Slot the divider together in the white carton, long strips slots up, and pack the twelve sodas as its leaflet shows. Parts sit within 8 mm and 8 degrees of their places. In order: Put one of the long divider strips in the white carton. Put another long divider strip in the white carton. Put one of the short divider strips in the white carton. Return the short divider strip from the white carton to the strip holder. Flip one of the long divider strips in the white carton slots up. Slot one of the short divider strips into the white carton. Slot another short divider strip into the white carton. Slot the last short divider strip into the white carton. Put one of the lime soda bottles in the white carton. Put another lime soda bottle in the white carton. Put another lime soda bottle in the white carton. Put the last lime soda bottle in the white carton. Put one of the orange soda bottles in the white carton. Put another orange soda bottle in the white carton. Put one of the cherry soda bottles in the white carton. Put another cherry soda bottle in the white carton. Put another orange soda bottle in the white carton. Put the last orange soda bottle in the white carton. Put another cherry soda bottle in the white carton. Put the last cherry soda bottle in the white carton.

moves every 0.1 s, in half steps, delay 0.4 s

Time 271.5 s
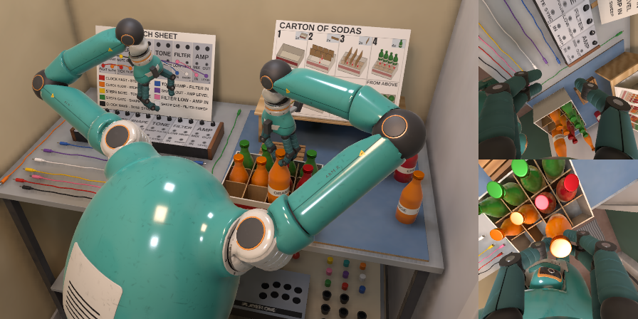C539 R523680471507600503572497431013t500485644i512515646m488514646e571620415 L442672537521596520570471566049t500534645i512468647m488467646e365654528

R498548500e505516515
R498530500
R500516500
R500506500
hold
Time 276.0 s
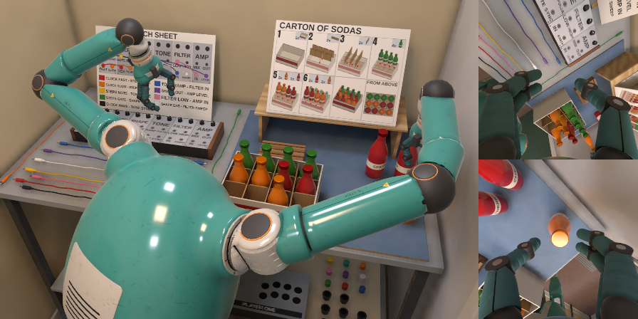C539 R616697475507600504552500415040t500471646i512528647m488528647e586643402 L442672537521596520570471566049t500534645i512468647m488467646e365654528

Rt500514494i500489496m500489496
R500502500t500522489i500483493m500483493
Rt500527486i500478491m500479491
Rt500527485i500477490m500478490
Rt500527485
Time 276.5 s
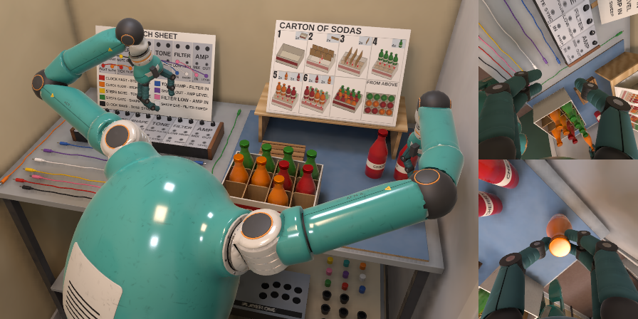C539 R616701474507600504552500415017t500483645i512518647m488517646e586645401 L442672537521596520570471566049t500534645i512468647m488467646e365654528

Rm500479491
Rt500526486
hold
R500496500
R500480500
R492460499
R460448497
R426444495t500525487i500479491m500480491
R406448491498502500500
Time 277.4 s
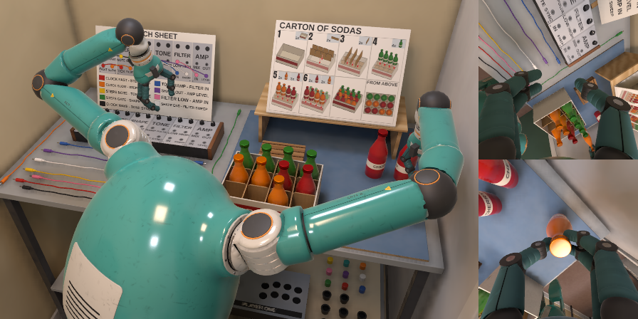C539 R616700474507600504552500415013t500485644i512516646m488515646e586645402 L442672537521596520570471566049t500534645i512468647m488467646e365654528

R400454490e487470479
R400458490e487470483
R398458490e486470489
R398458490498500500500
R398456490
